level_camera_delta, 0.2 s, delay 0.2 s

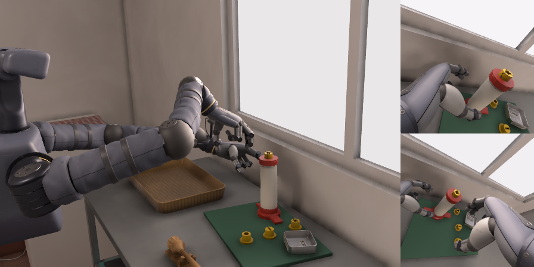R 76 456 1330, 6 100 -2, 100 -6 -5, 74, tips 15 2 124, 23 91 125, 6 91 125, -10 40 66, -22 39 60. L 147 567 1436, 50 52 -70, -82 0 -58, 87, tips 15 4 124, 24 -98 126, 6 -98 125, -10 -40 66, -22 -39 60. Base. Camera 725, -1 29 96, 100 5 0

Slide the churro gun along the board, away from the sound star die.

R491502500502513508499t500501500i500500500m500501500r500500500l500500500 L505504499498500499501t500500500i500500500m500500500r500500501l500500499 B500500500
